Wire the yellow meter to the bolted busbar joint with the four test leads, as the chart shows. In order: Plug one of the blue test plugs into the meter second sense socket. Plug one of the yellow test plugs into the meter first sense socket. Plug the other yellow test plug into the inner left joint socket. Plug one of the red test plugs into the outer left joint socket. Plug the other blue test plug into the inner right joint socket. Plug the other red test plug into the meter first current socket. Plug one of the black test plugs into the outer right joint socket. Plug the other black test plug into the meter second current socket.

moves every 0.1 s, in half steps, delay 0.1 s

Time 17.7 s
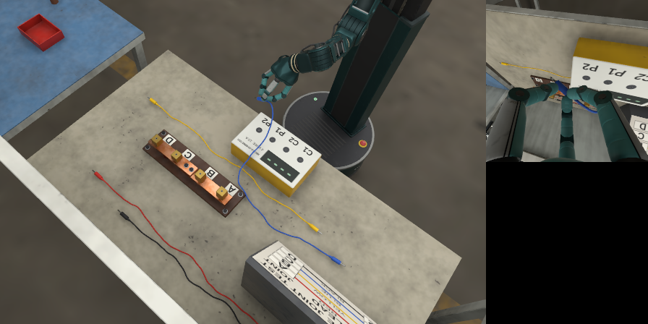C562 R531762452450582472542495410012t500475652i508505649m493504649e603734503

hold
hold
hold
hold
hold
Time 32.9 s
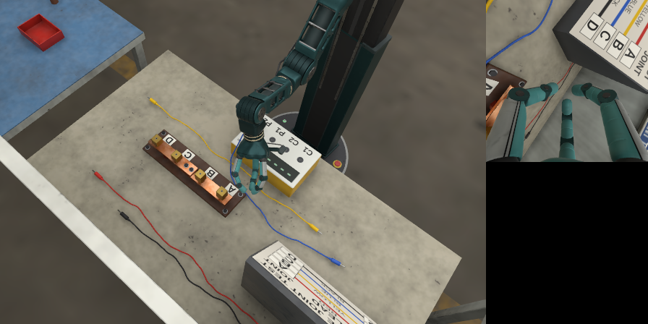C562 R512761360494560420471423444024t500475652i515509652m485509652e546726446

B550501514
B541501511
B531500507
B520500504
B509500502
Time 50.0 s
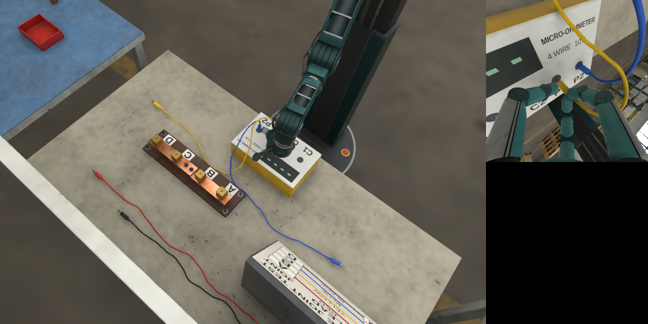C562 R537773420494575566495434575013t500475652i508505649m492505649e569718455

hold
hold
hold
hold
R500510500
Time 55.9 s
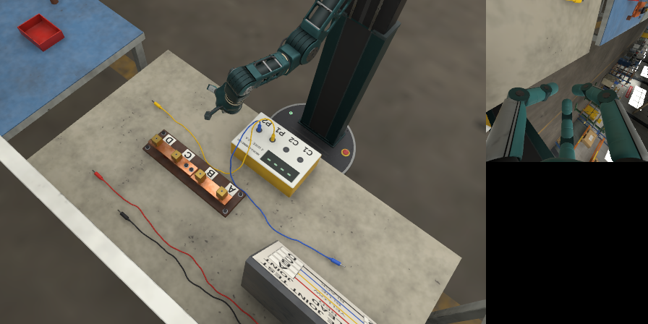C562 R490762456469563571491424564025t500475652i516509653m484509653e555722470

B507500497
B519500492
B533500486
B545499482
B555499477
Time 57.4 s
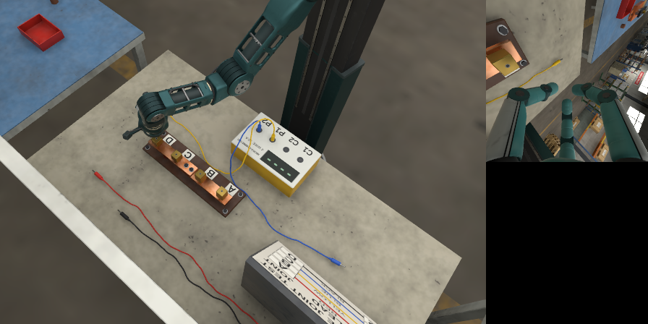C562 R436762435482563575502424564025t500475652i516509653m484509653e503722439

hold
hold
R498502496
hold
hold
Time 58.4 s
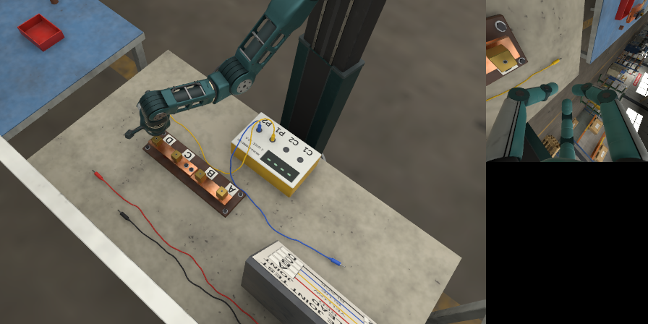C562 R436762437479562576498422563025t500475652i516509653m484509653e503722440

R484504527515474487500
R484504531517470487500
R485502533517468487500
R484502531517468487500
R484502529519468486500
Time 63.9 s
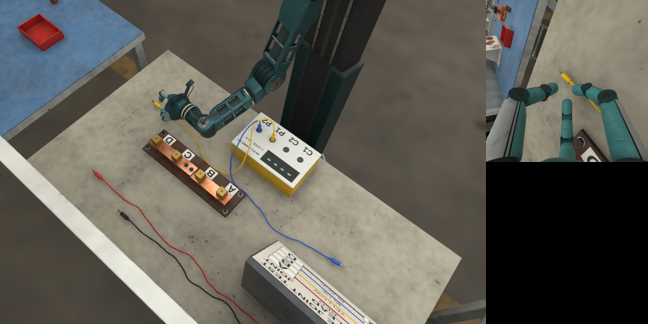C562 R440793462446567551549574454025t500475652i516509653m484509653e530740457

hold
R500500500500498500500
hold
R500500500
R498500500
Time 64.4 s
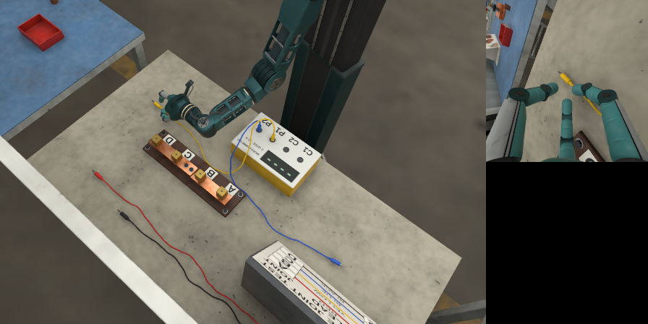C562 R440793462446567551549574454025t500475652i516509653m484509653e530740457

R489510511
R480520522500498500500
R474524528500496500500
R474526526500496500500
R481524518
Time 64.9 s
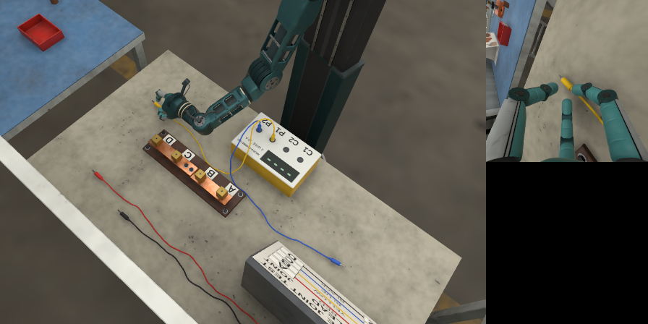C562 R435798467445567550550574455025t500475652i516509653m484509653e526739457

R491520509500498500500
R496518502
R498514500
R500508500
hold
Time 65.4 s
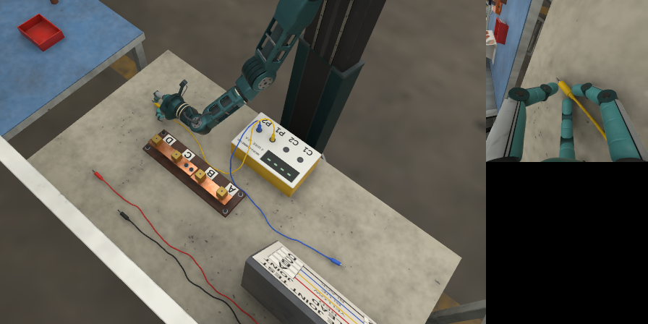C562 R433802468444567549550575456024t500475652i515509652m485509652e521737455

hold
Ri490495499m509495499
Ri483490490m518490490
Rm515491490
hold
Ri490494493m510494493
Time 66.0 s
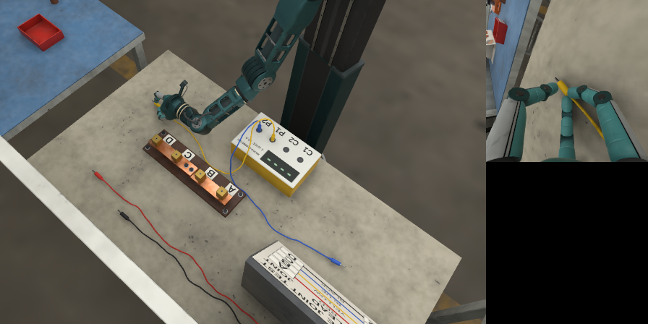C562 R433802468444567549550574456014t500475652i509505650m491505650e522737455

hold
Ri490495494
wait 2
R500490500
R500480500
R500472500
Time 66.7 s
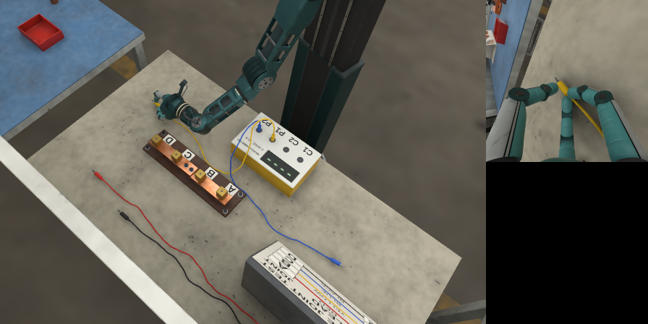C562 R433800468444567549550574456014t500475652i509505650m491505650e523738456

R500468500
R502466500
R500468500
R500480500
hold
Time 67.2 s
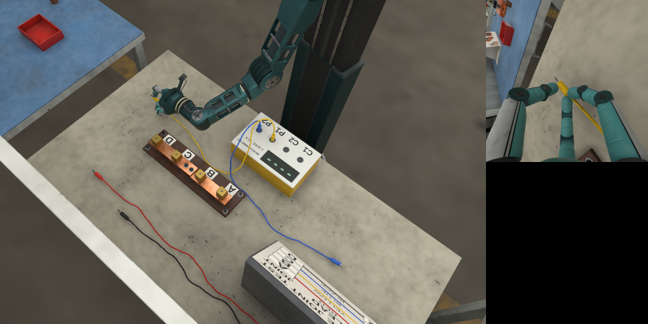C562 R434793468444567549550574456014t500475652i509505650m491505650e528740459

hold
hold
R500482498498502498500
R500464494496504496500
R503452484493508491500
R506450475489510483500
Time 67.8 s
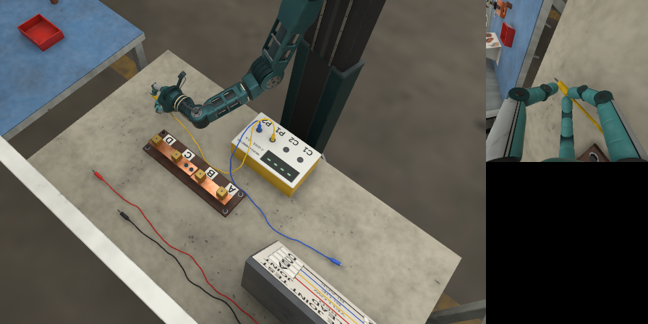C562 R434788467447569549551572453014t500475652i509505650m491505650e529740459

R507444461484510477500
R510440449482508471500
R517438438481504467500
R525438432481498465500
R528440427481492465500
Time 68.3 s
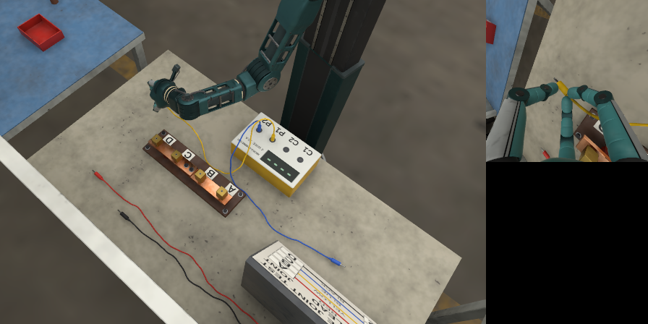C562 R437774454468586540562551441014t500475652i509505650m491505650e523737454

R530444427481490465500
R534452427481488467500
R534458427481484467500
R534468429481482467500
R533476431483482467500
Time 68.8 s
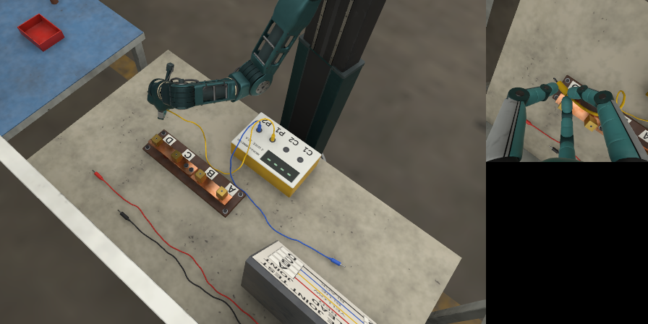C562 R447761435491597523580520443014t500475652i509505650m491505650e516732446

R531484431483482467500
R531490431483482469500
R531498433481482469500
R531502435481482467500
R531506435481482467500
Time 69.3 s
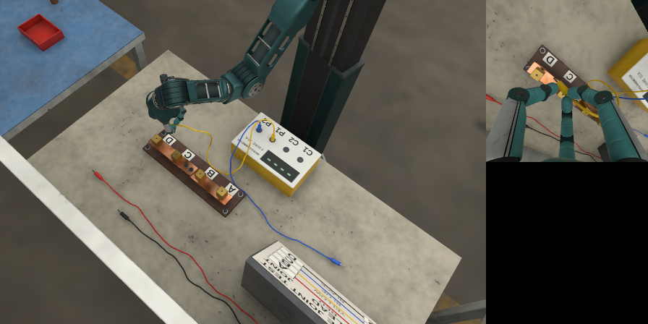C562 R456759417516598508589489457014t500475652i509505650m491505650e510727440

R531508437481482467500
R533512437481484467500
R533512441481488467500
R533514443481490467500
R534516449481492469500
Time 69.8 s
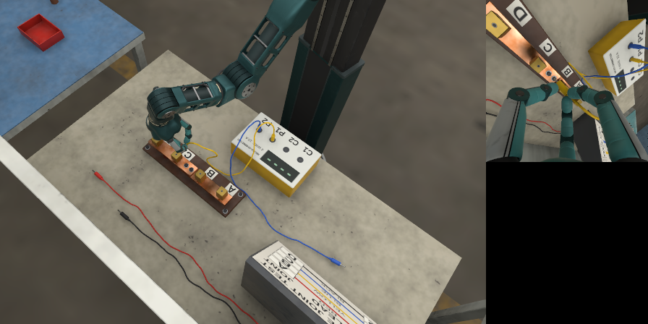C562 R465761400544590498586457474014t500475652i509505650m491505650e505721435

R532518455484494473500
R529518464486496477500
R522522472488498481500
R516526481491500487500
R507520489495500492500
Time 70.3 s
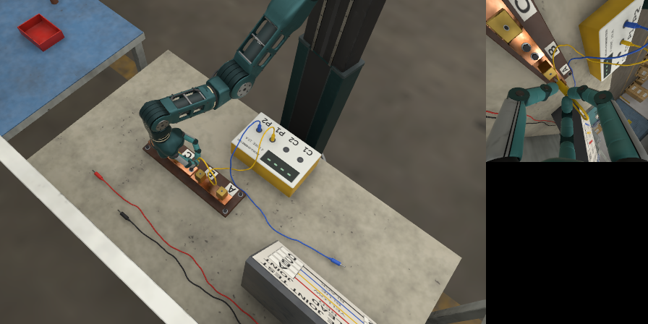C562 R473766390563577490575436484014t500475652i509505650m491505650e502718433

hold
R500500500
hold
R500502502498500500500
R502506502494500500500
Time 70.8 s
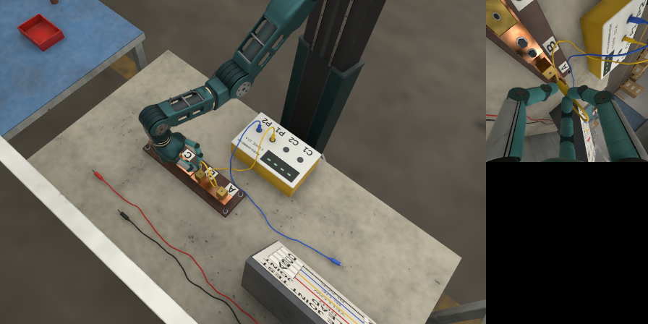C562 R474768389565576489574435485014t500475652i509505650m491505650e502718433

R502512504492500503500
R502514504494500502500
R500512502
R500512500
R500510500
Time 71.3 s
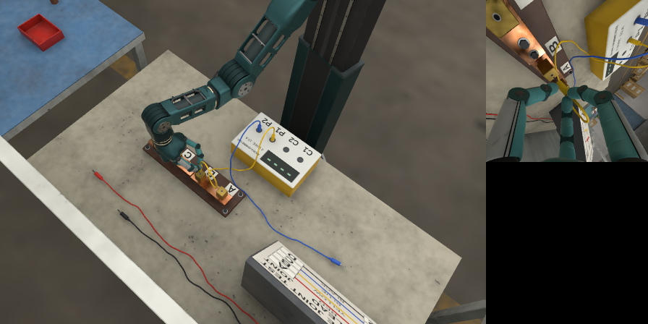C562 R474771390564576486575435488014t500475652i509505650m491505650e503720435

R502508498
R504506498
R504504496
R504504496
R500504498
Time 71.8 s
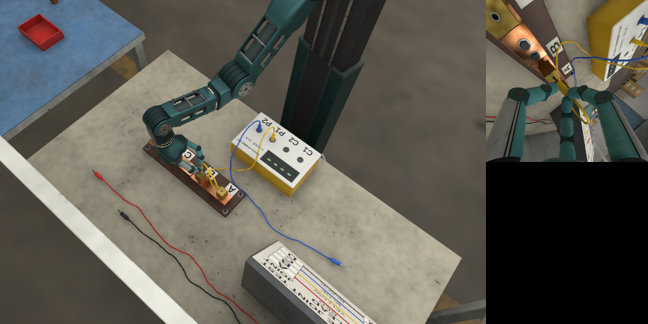C562 R475772389564576486575435488014t500475652i509505650m491505650e504720435

R496506502
R492506503
R490506503
hold
hold
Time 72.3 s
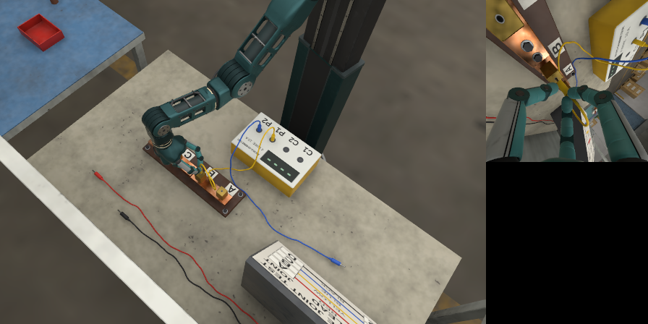C562 R473774390564576486575435488014t500475652i509505650m491505650e503719435

hold
R500510498
R500516500
R500522500
R500522500
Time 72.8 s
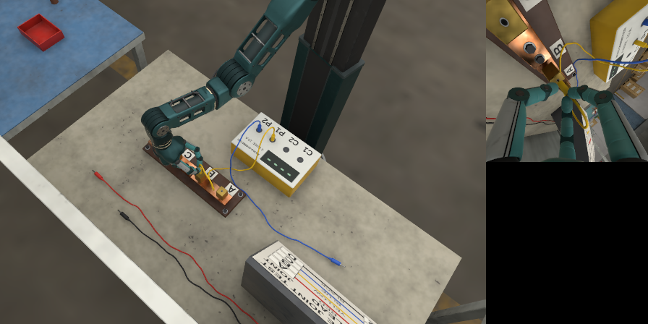C562 R473775390564576486575435488014t500475652i509505650m491505650e503719435

R500526500
R502528500
hold
R502520500
hold
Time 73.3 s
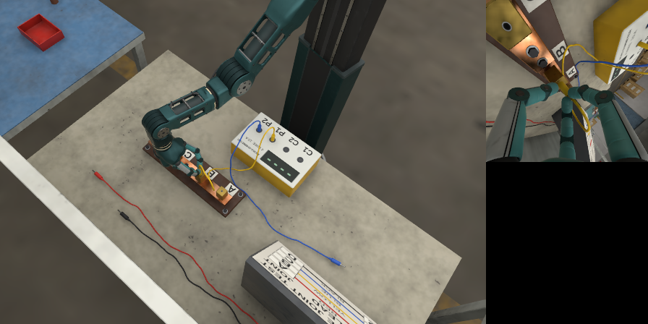C562 R473777390564576486575435488015t500475652i510506649m491505649e502718434

hold
R502508500
R502498500
R502496498
R502494498
hold
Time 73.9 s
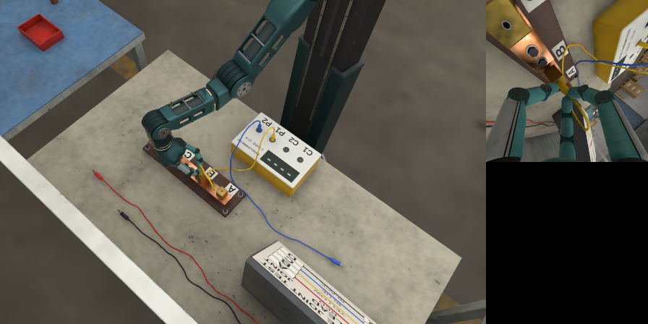C562 R473777389564576486575435488014t500475652i509505650m492505649e503719435

hold
hold
Ri505503499m494503499
Ri509505499m491505499
Ri509505499m491505499
Ri509505500m492505500
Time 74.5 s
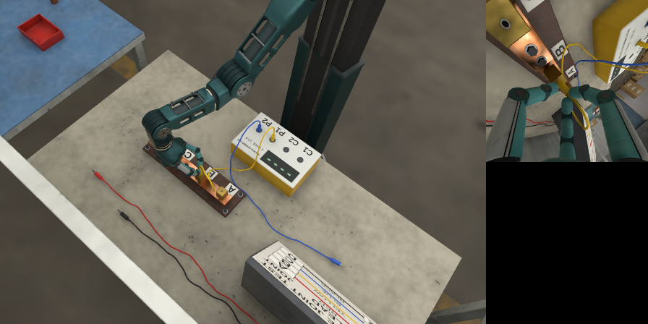C562 R473776389564576486575435488022t500475652i514508648m486508648e503719435

Ri502501502m498501502
Ri498499503m501499503
Ri496498503m503498503
Rm502499502
R500500502i498499501
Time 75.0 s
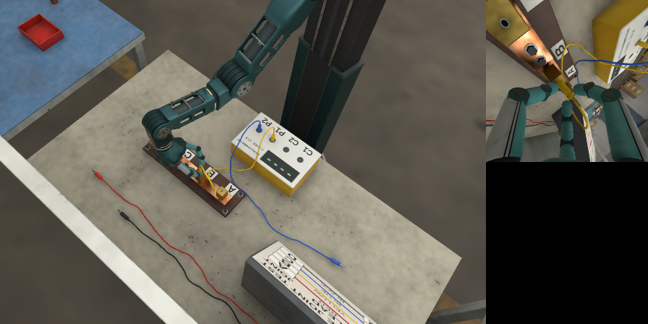C562 R473776389564576486575435488026t500475652i517510652m483510651e503719435

hold
hold
hold
R490484501
R478466504
R466444507
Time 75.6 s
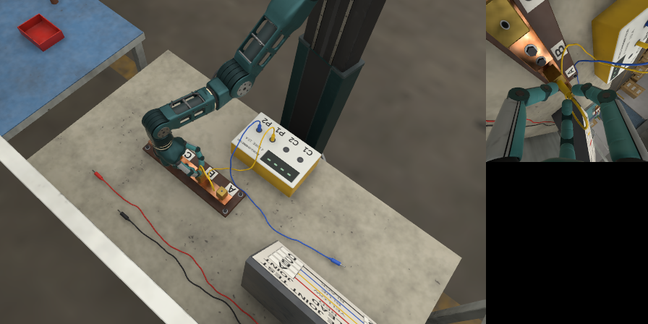C562 R472774390564576486575435488025t500475652i516509652m484509652e501718434

R465432509
R465432509500502502500
R465442511500504506500
R453452520501510512500
R436456529500516520500
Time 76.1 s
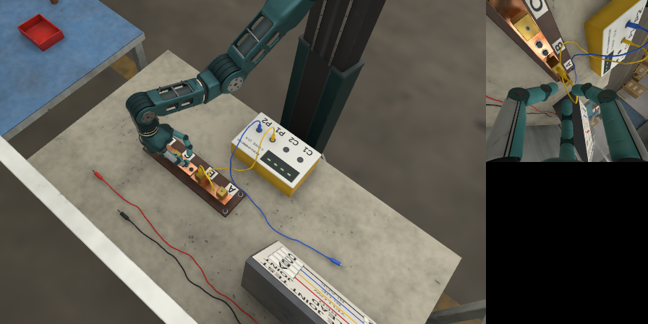C562 R463759392561578485577437486025t500475652i516509652m484509652e495713435

R423460538500522526500
R418466547500524528500
R418468551500524530500
R420468553500524530500
R424462554502524530500
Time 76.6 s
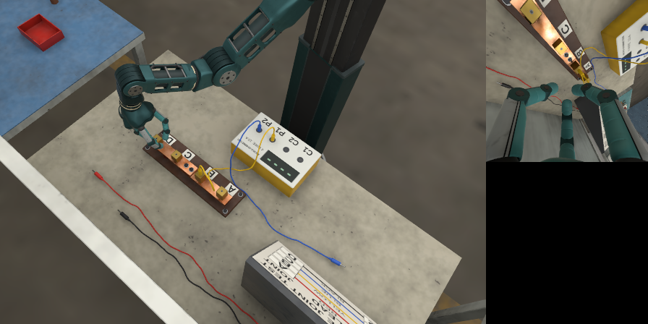C562 R442749403536590475585457470025t500475652i516509652m484509652e491712441

R428456554502524530500
R434448552500522530500
R440446549500520528500
R445452543500520524500
R451462536500518520500
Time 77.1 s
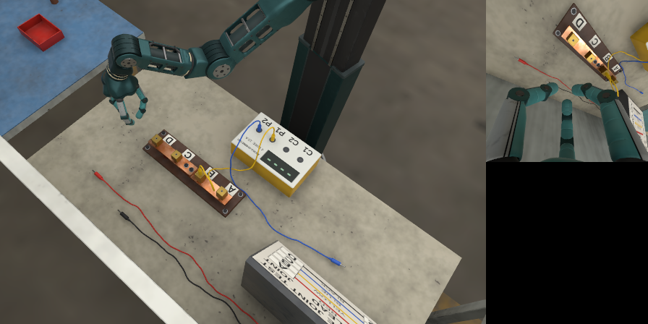C562 R423737416507595471585479452025t500475652i516509652m484509652e488711446

R458474529501514516500
R466482525501510514500
R481492514
R495498506500502504500
hold
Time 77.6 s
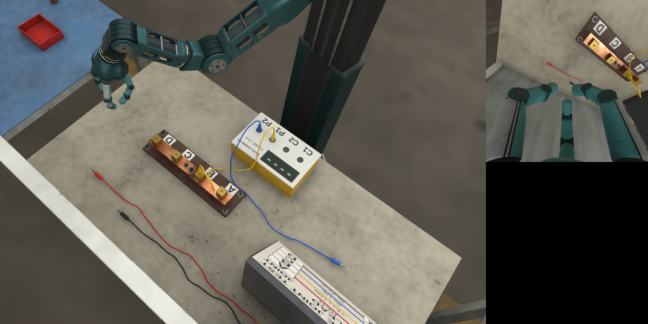C562 R414732422493595471582489444025t500475652i516509652m484509652e486710448

hold
R500500498
hold
B504500500
B515500500
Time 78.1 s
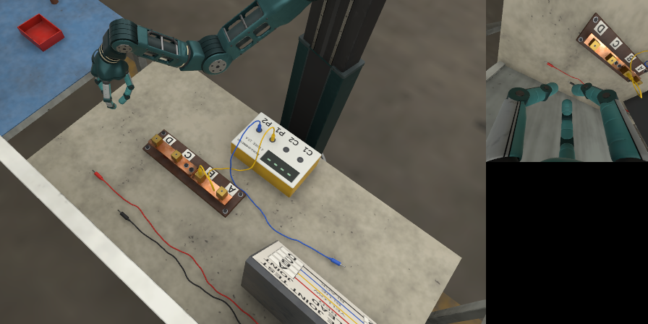C562 R415732422493595471582489444025t500475652i516509652m484509652e486710447

B531500499
B545500497
B555500496
R489508493 B559499497
B557499498
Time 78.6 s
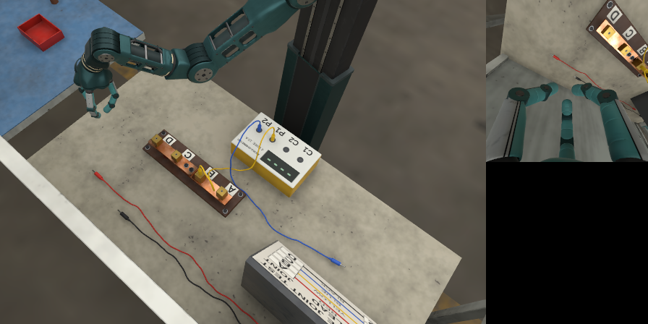C562 R399732409493595471582489444025t500475652i516509652m484509652e468710433

B550500499
B539500501
B523500500
hold
hold
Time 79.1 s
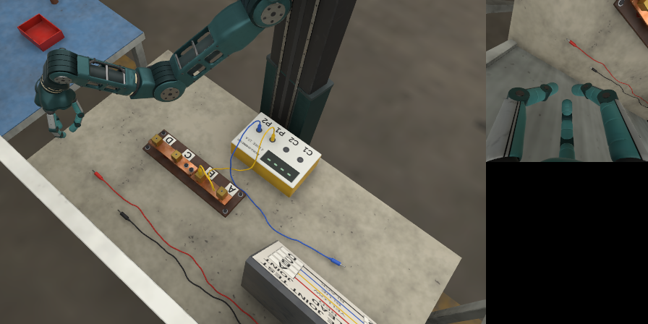C562 R382733397493596471582489444025t500475652i516509652m484509652e455710423

hold
hold
hold
hold
hold
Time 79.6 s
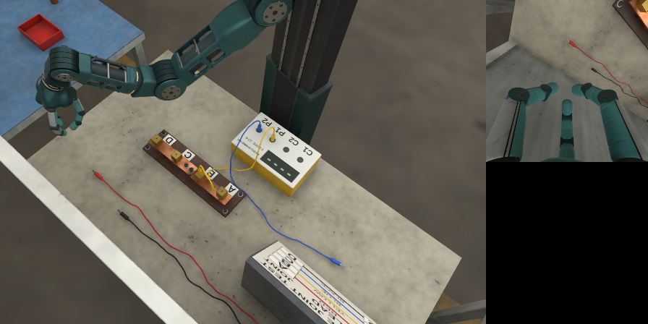C562 R384732398493595471582489444025t500475652i516509652m484509652e455710423

hold
hold
hold
hold
R498508498e500506500
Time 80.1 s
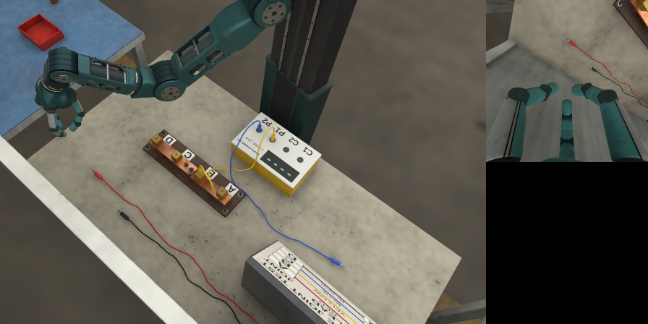C562 R384732398493595471582489444025t500475652i516509652m484509652e455710423

R498520498e500518500
R500534500e500534500
R502544502e500544500
R502554500e504550502
R500554500e504548502
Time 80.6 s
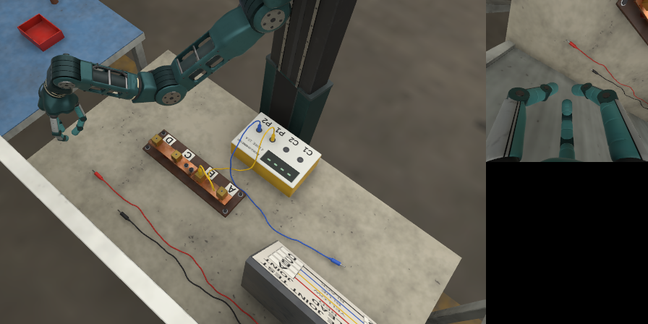C562 R384740398493595471582489444025t500475652i516509652m484509652e456718423

R500548498e502544500
R500538500e498540500
R500538500e498540500
R500538500e498540500
R500540500e500542500
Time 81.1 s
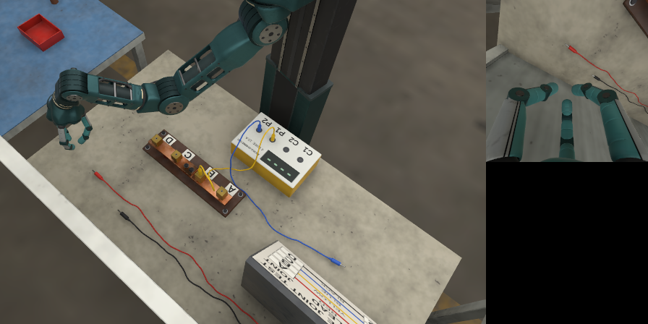C562 R384752397493595471582489444025t500475652i516509652m484509652e456730423

R500542500e500542500
R500542500e500542500
R500542500e500542500
R500540500e498542500
R500532500e496538498
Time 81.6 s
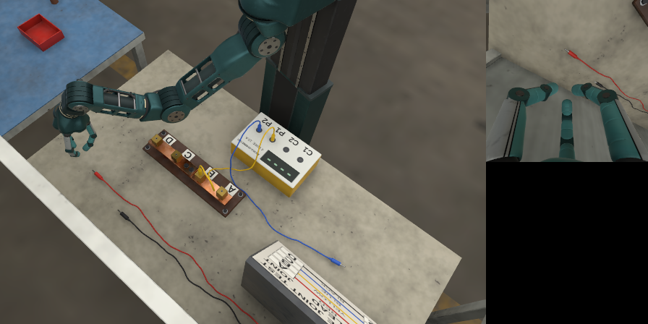C562 R384763397493595471582489444025t500475652i516509652m484509652e456741423

R500518500e496526498
hold
hold
hold
hold
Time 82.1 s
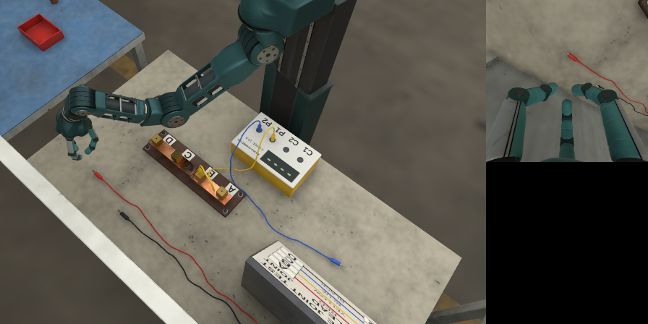C562 R383766397493595471582489444025t500475652i516509652m484509652e455744423

hold
R499490492508504501500
R497480482516506505500
R485484465523506510500
R476502454529508514500
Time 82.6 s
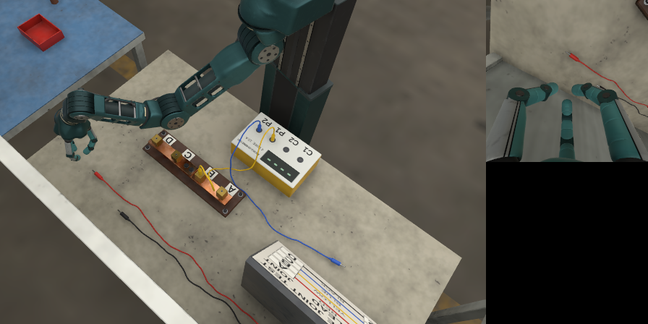C562 R382763394489597480581498441025t500475652i516509652m484509652e455741417

R490534455533510513500
R511560463535514513500
R530572473535514513500
R539566483536512517500
R541560489534510519500
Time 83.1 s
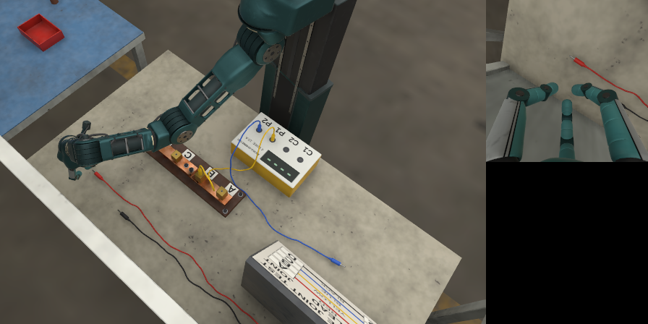C562 R385777387476596512572526436025t500475652i516509652m484509652e463743405

R541554491532508521500
R540546493530504524500
R536540495530502524500
R530534498524500522500
R524528500520498520500
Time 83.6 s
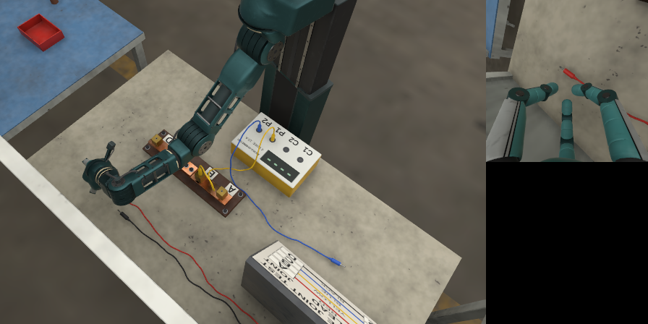C562 R394788386458583537562556444025t500475652i516509652m484509652e475750401

R514530503515496515500
R506528505511498511500
R500518504
R500508500502500502500
hold
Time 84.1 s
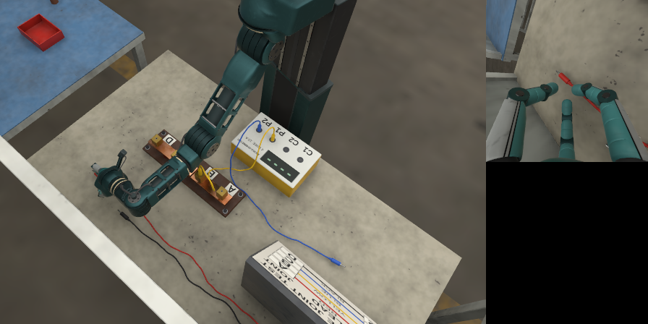C562 R395793387451576543557566450025t500475652i516509652m484509652e479753401

R500500500
R498500502
R489510511
R480522520
R474528524
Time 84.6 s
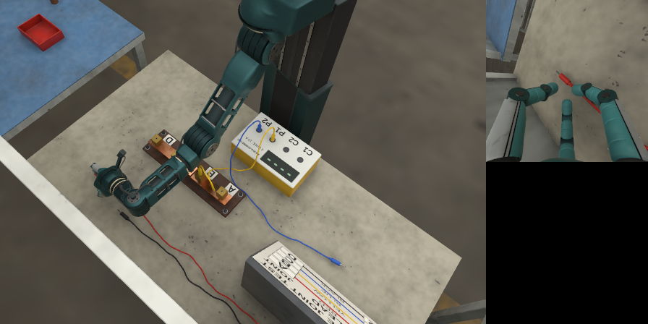C562 R393795389451576543557566451025t500475652i516509652m484509652e477752402

R476530522
R483526515
R491522509498500502500
R496518504
R500514502
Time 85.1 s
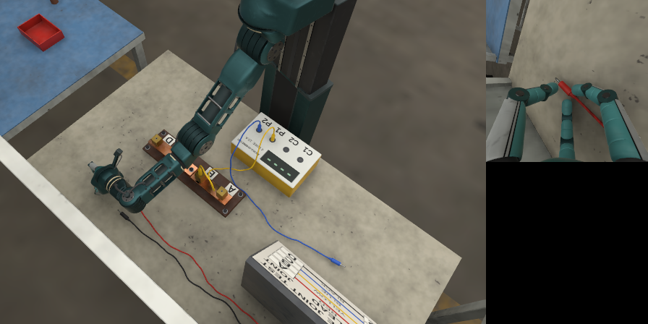C562 R390801392450575543557566450025t500475652i516509652m484509652e474750402

R500508500
Rm501500501
Ri501501501
Ri502501501m500500502
Ri492495500m509495500
Ri483490490m518490488
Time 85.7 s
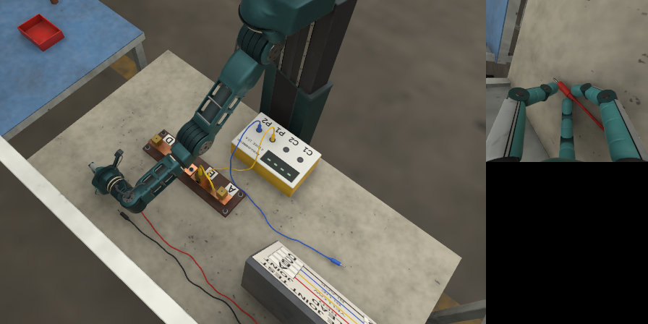C562 R389802392450575543556566450022t500475652i514508652m486508653e474749402

Ri485491491m516491489
R500500500
Ri489494494m511494493
Ri489494494
hold
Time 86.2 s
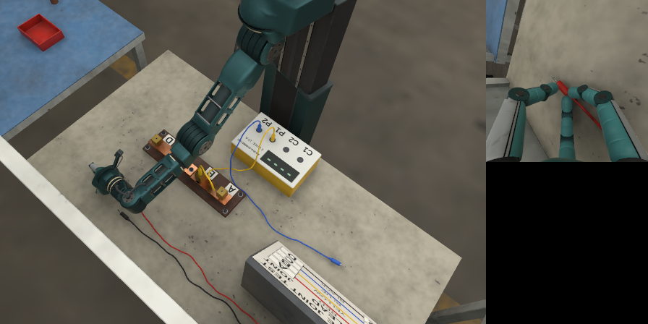C562 R390802392450575543557566450014t500475652i510505651m492505650e474750402

Rm510494493
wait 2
R500490500
R500480500
R500472500
R500468500
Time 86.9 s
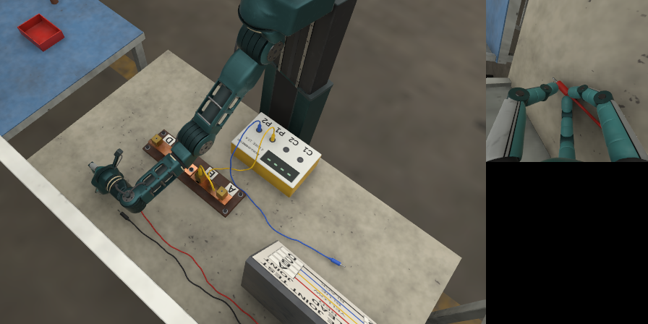C562 R390800392450576543557566450014t500475652i510505651m492505650e475751403

R500466500
R500468500
R500480502
hold
R500500500
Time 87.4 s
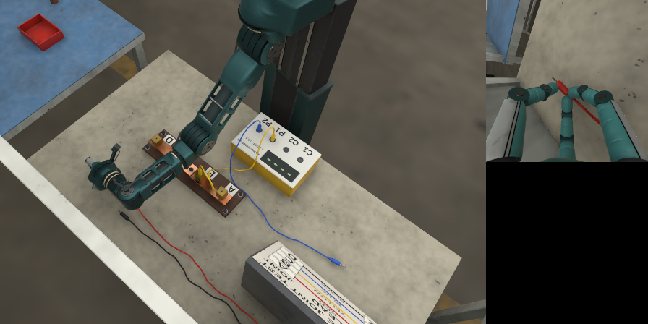C562 R390793392450576543557565450014t500475652i510505651m492505650e476753404

hold
R500496500
R496480504498502498500
R489460511496506496500
R476442524490512497500
